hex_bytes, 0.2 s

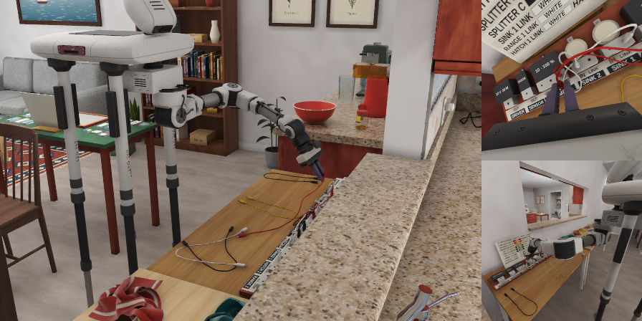R 322 718 1844, 49 85 -21, -64 19 -74, 11. Base. Camera 1564, 0 33 94, 100 1 0

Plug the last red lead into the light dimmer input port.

7F46A49667EE918616FF8800800800
